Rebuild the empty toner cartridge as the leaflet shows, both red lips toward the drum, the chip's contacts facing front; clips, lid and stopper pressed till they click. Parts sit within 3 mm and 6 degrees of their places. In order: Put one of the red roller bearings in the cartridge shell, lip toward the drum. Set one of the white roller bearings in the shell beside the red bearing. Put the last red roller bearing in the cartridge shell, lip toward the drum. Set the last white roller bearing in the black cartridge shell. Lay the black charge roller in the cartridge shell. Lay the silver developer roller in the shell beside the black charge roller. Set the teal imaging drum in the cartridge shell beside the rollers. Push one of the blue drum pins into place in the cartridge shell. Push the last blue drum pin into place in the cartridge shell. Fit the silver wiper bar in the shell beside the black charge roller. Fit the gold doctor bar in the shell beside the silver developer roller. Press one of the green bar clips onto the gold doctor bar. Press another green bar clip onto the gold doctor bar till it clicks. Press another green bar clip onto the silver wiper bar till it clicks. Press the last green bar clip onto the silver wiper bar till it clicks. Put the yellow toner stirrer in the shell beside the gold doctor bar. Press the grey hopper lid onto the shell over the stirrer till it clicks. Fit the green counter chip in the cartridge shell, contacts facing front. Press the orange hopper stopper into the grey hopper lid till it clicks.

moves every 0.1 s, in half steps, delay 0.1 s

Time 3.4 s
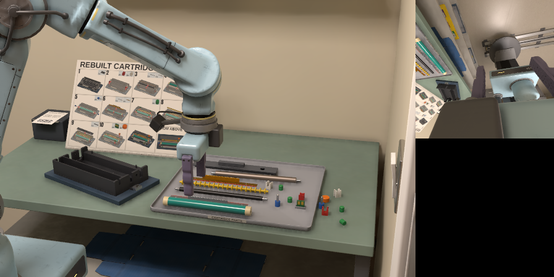C523 R494633503499600500475500403072e422546486

hold
B500503505
B500511519
B501521536
B502530551
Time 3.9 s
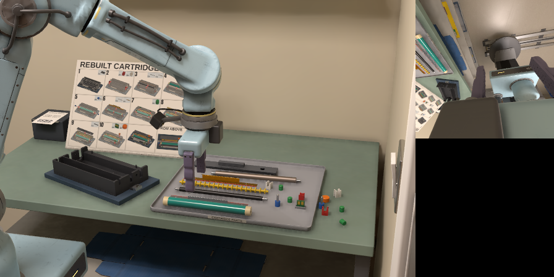C523 R494633515499600500481500402072e423546494

B502535559
B504537562
B506534558
B506527548
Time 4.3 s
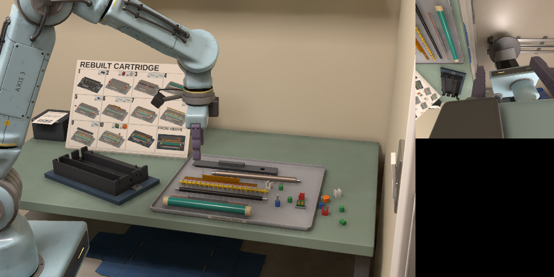C523 R493633552499600500499500400072e427546518

B504514534
B501502516
hold
hold
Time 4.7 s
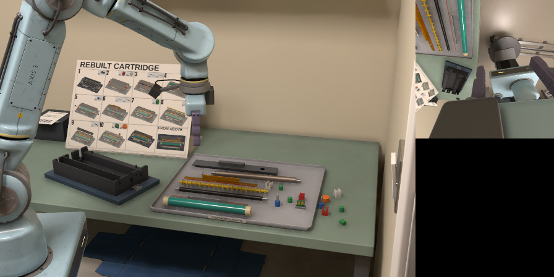C523 R490633562499600500505500400072e427546525

hold
hold
hold
hold
R517508508502492500460
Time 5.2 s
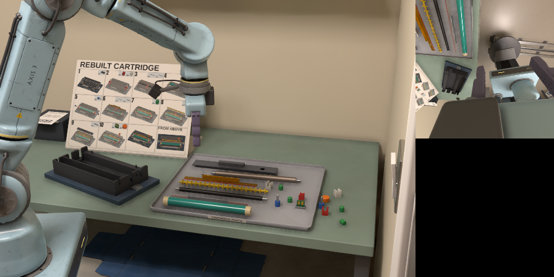C523 R491633562499600500505500400072e427546524

R536520519504482498460
R555532529506472497460
R568536538510466495461
R583544544511460493500
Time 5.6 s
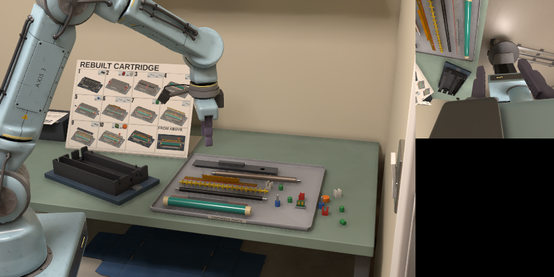C523 R499638567500600504521503402040e438551527

R591550549511454491500
R593552549509452489500
R595550551509452489500
R595552551511452487500
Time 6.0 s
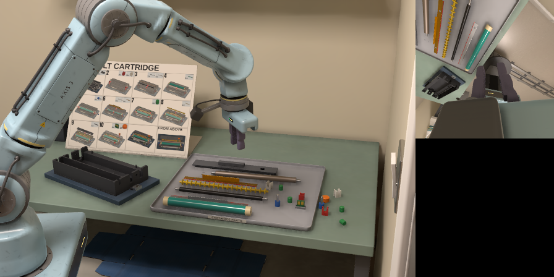C523 R516648576503599511549508413021e452561530

R593552549511454487500
R589552548509456487500
R589558550509456485500
R585564546508458483500
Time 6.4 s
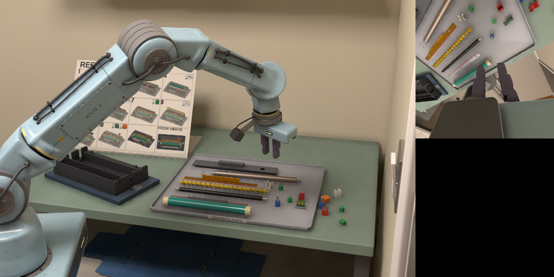C523 R539661588506598521580508440021e474585534

R578570543507462485500
R559570532505472487500
R542568522505480489500
R523552512
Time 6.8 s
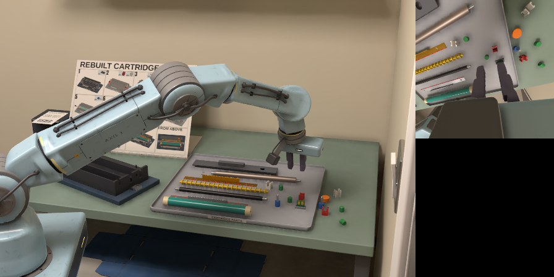C523 R554676596510596528593502462021e484606539

R509538505502498498500
R500520502
R500504500500500500500
hold
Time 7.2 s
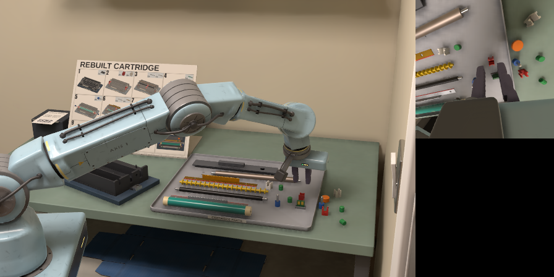C523 R556683597510595529594501465021e485610540

hold
R500520500
R502540498500502500500
R502544498
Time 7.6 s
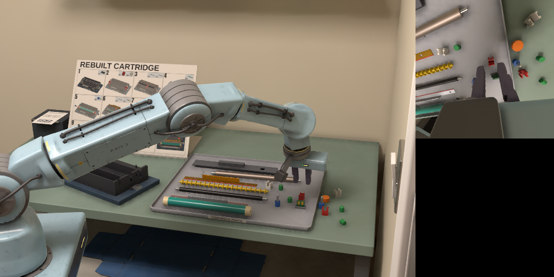C523 R556686597510595529594501465021e486612540

R502536498
R504530498
R506522497
R504510500
